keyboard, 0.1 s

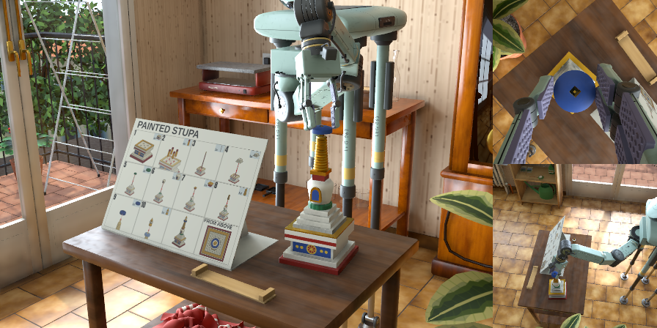R 157 286 1244, 5 92 -39, -97 -4 -24, 44. Base. Camera 606, -1 29 96, 100 2 0

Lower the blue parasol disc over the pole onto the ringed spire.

> f3 x9
